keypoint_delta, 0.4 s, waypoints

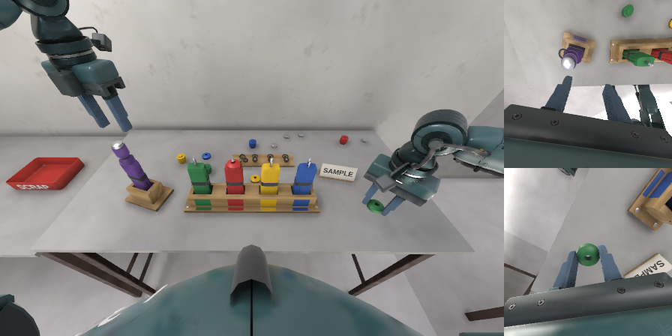R 306 378 253, 0 100 0, -70 0 71, 34. L -302 211 351, 0 100 0, 96 0 -27, 51. Base. Head 0 45. Camera 502, 0 71 71, 100 0 0

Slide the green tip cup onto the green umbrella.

R500501501476500525524500476 L500501502500500499500500499 B576501499
